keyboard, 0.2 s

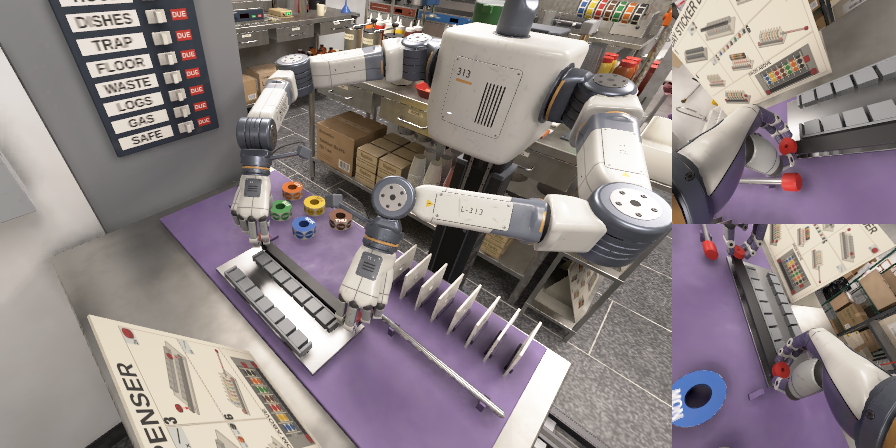R -145 508 549, 0 100 0, -4 0 -100, 20, tips 15 30 124, 25 63 125, 6 66 126, -10 40 61, -21 40 55. L 50 509 348, 0 100 0, 42 0 91, 21, tips 15 -29 124, 24 -65 125, 6 -64 125, -10 -40 61, -21 -40 56. Base. Camera 568, 2 65 76, 100 -4 0

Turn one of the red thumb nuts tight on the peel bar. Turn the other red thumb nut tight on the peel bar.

R> e17 x15 middle 0 0 -1 ring 0 0 -1 little 0 0 -1 L> w1 e20 x15 thumb 1 -5 -3 index -1 2 -1 middle 0 2 -1 ring 0 0 -3 little 0 0 -1
